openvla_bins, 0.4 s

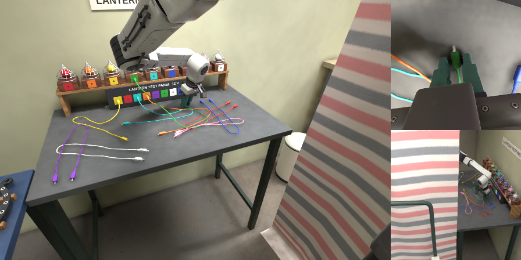R -50 -133 1027, -29 63 72, 66 -42 63, 22. Base. Camera 1309, 1 -83 -56

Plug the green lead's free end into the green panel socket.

128 130 129 128 128 128 0 128 128 128
